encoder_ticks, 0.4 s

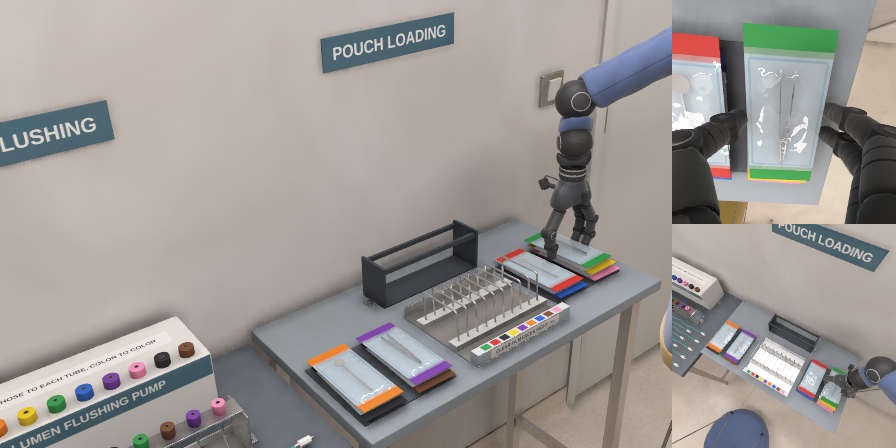R joints 93 76 -122 114 -63 -11 -129, 533 -550 42, -1 -1 -100, -28 -96 1, 85, tips 0 -54 177, 15 54 179, -15 54 178. Torso joints 858. Base. Camera 21 936 859, 57 -69 -44, -79 -61 -6
3105,2917,659,3347,1328,1918,582,85,0,-54,177,15,54,179,-15,54,178,858,0,0,2048

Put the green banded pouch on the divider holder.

3134,2936,684,3372,1276,1933,595,70,0,-52,177,15,52,179,-15,51,178,858,0,0,2048
